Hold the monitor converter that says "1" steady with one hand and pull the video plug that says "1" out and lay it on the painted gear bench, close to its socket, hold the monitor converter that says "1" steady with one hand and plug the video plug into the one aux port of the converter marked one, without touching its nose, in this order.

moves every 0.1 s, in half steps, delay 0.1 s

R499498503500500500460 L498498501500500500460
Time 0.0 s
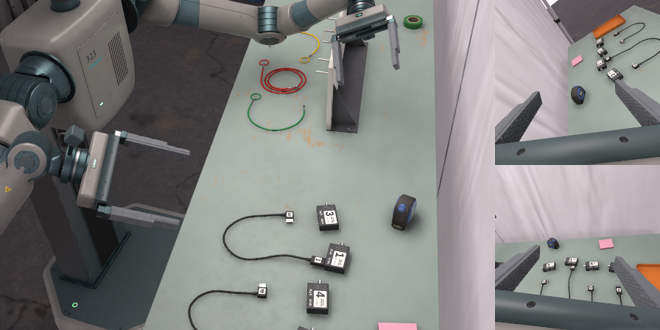C543 R460697452592539503490532406128e340726422 L559717562498537407411541518128e501739664

R506508500498500501460 L489496487501498502460
R520524496497502503460 L475492464503496503460
R537544492496502506460 L459488434506494506460
R549560490494504506460 L447486412508494510460
R556568490492504507479 L441488400508492512467
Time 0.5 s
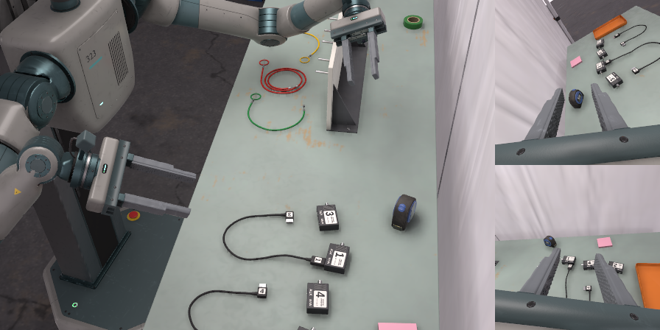C543 R466704451591542501488529405048e340723421 L553716552499540408409537517037e502739660

R559570493492504509500 L440490396508492512500
R556568498492504509500e524442477 L441492400508490510500
R551566500492504507500e546488487 L445494405508492510500
R549564502492504507500e568544496 L448500408508492510500
R551566506492504507500e584578505 L449504403508492510500
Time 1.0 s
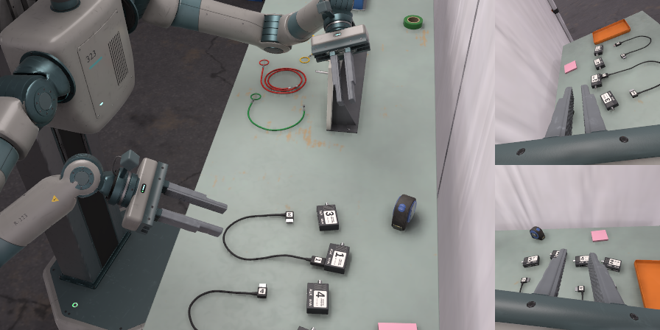C543 R478720450588547495483522404038e347717417 L541715530502546411405528513015e506737646

R556568511492504509500 L449510397508492512500
R556570517492504509500 L449516393508490512500
R558568523492504509500 L452524394508490512500
R556568528492504507500 L456534394508490512500
R554568530492504507500 L463542396508492510500
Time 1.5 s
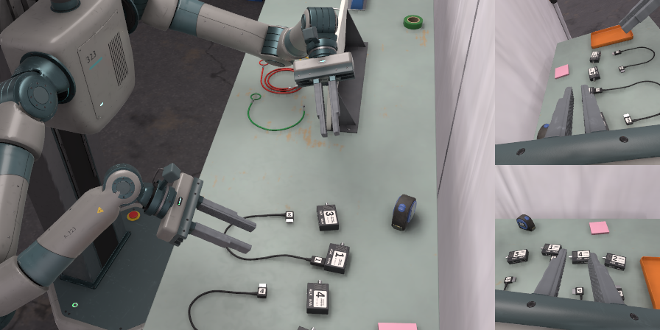C543 R491735453584553490479516404038e367735421 L530720505503552415402518508015e507737627

R552568535492504507500e584574542 L470556398508492510500
R551566538491506510500 L476568405508490512500
R549566545491506510500 L488582413508490512500
R548564547492506509500 L498590425508490512500
R545562552492504509500 L509600438510490509500
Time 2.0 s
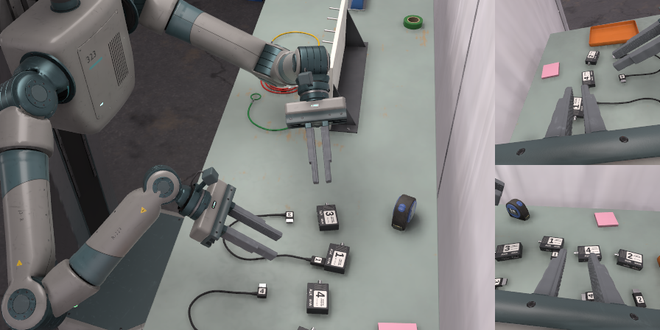C543 R503751461580557483474508404038e385750430 L526736484504558419400509502015e502741608

R543558553492504509500 L518604452510490509500e475522458
R539552554492504507500 L524602465508490510500e478520467
R532546551494504506500 L528592478505492509500
R525534542495502504500 L525574487504494507500
R517524530497502503500e532524532 L519554494504494505500
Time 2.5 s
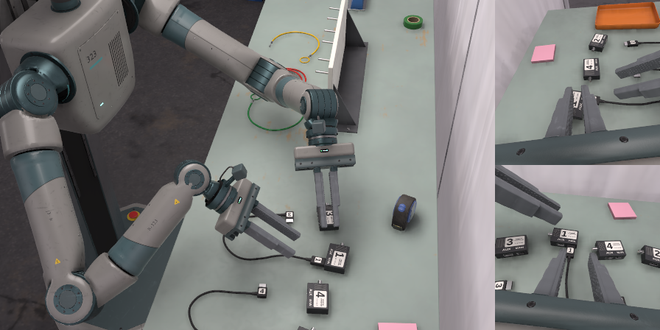C543 R512763472576561478471501404038e399758441 L531758475504563423400501496015e498745601

R508512518
L503510501
hold
hold
hold
hold
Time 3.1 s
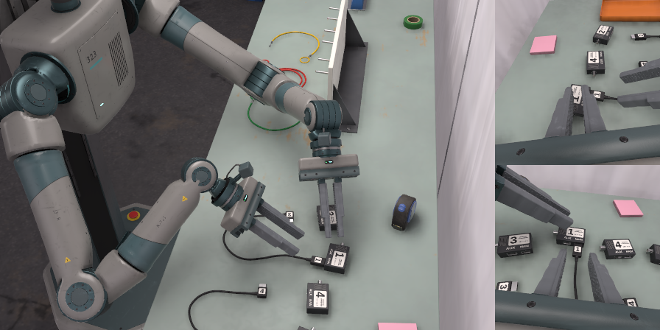C543 R513765474576561477471501404038e401760443 L532762475504564423400500494015e497746600

hold
R497496503 L499494504
hold
L499494504
R499496503
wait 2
R520514496 L499512484
R539530489 L499526466
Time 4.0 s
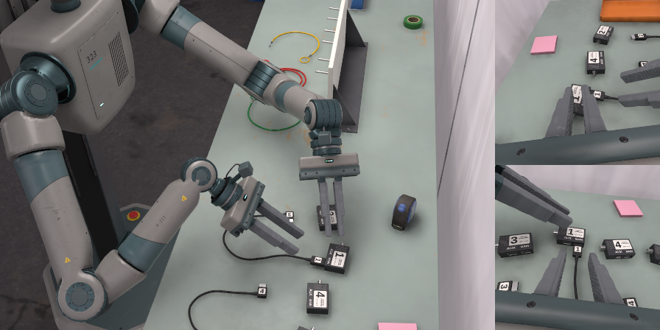C543 R513764474576561477471501404038e401760443 L533761475504564423400500494015e497746600

R552540485 L501538458
R549538483498498501500 L501540464
R539530489 L501534478
R528520495 L499526490
R515510499 L499516498
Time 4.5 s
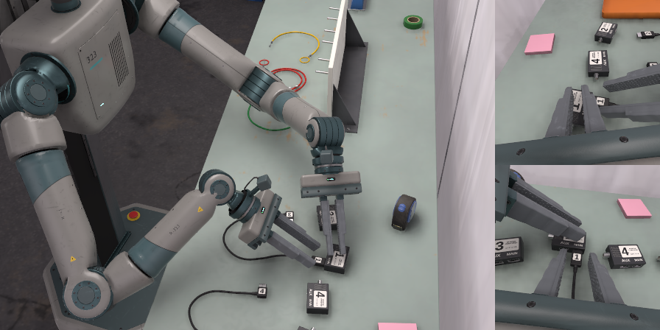C543 R523773470575562477471500404038e404761445 L533769467504564423400500494015e493747593

R506502500
L499500503
hold
hold
R499498503500500500462 L499514503
L499530503
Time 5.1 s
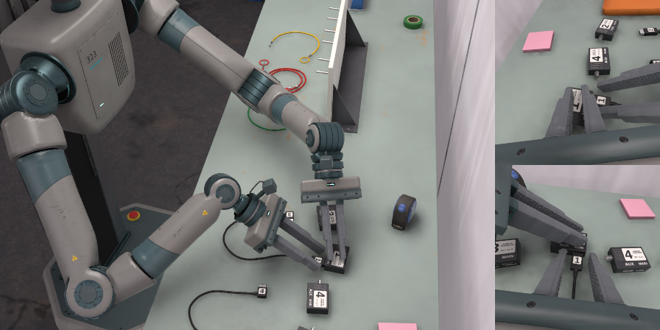C543 R524774470576561477472500404038e404761445 L533771467504564423400500494015e493747593

L499544503
L497556505e491512499
L498558507
L500560506
R497498503 L503560508
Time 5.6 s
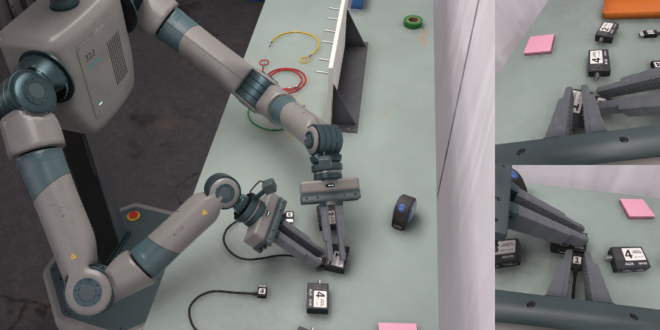C543 R524774470576561477471500404019e404761446 L533771466505560420400501494015e492749594

R491498505 L504560507
R485498505e492508503
R479498507
R473498509 L497560509
R473498509 L495560510
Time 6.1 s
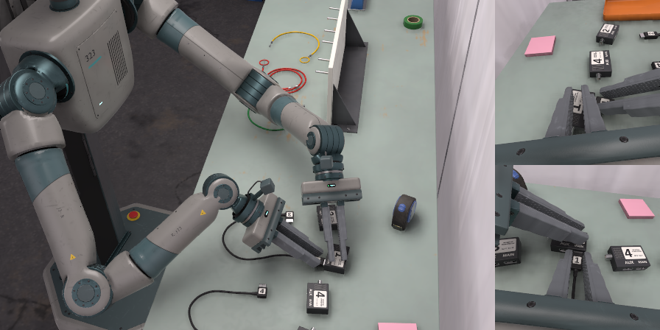C543 R522774470576561477471500404019e402763446 L534771466505559419400501495015e492749594

R485498505
L498560507
hold
hold
hold
hold
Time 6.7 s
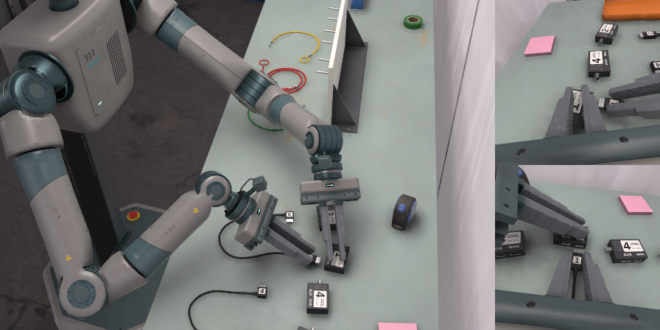C543 R519773472576561477472500404019e401763445 L533771466505559420400501494015e492749594

hold
R503502497
R505504496
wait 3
R494502508
R485502518
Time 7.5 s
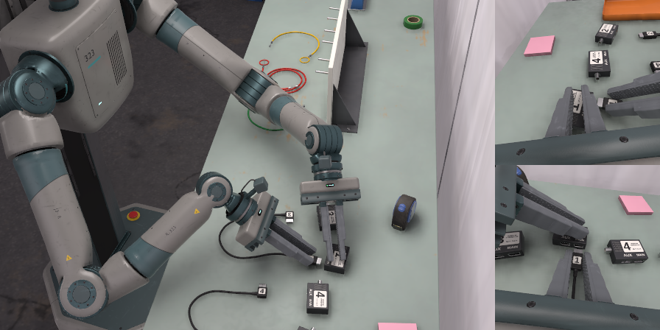C543 R520774471576561477472500404019e401763445 L533771466505559420400501494015e492749594

R480504523
R482506521500502500500
R488508515
R494510508
R499508503
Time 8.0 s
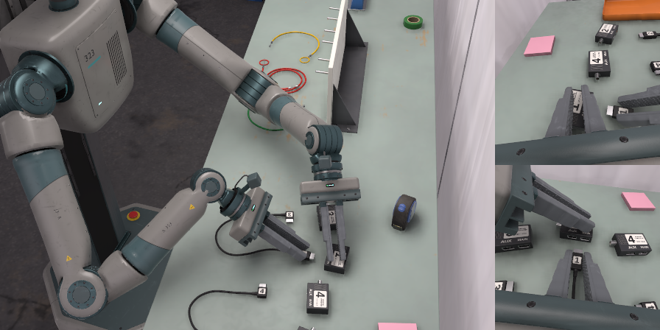C543 R516775476576561477471500404019e400765447 L533771466505559420400501494015e492749594

hold
hold
R500502500501500502519
hold
hold
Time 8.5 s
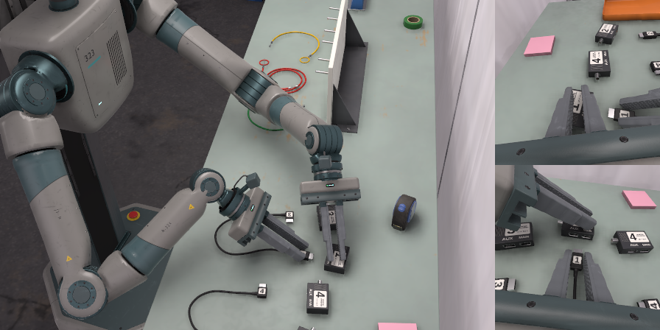C543 R516775476575561477471500404038e400765447 L533771466505559420400501494015e492749594

hold
R500500500 L498556507
R490490501 L498538507
R477480506 L498516507
R463470510 L498496507
R458466514 L497482505
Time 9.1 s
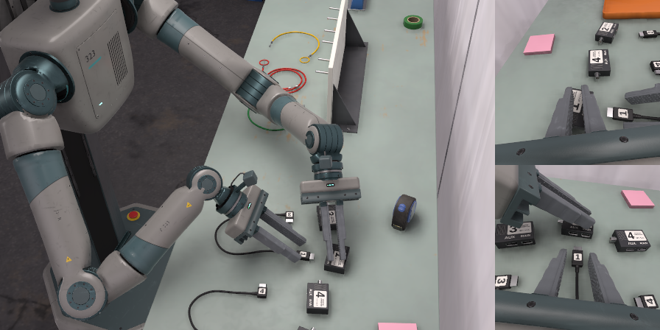C543 R512773477575562477471500404038e399764446 L533771467505562422400500494015e493748594

R468474511 L497478505
R481484506
hold
R499498503 L499496503
hold
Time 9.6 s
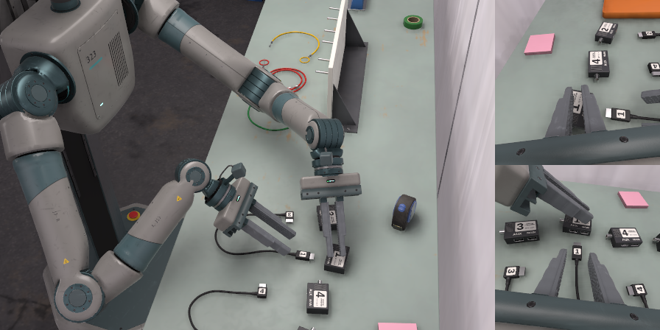C543 R508769478575562477471500404038e398763445 L533769467504564423400500494015e494746593

hold
hold
R497498505
R496498508
hold
hold
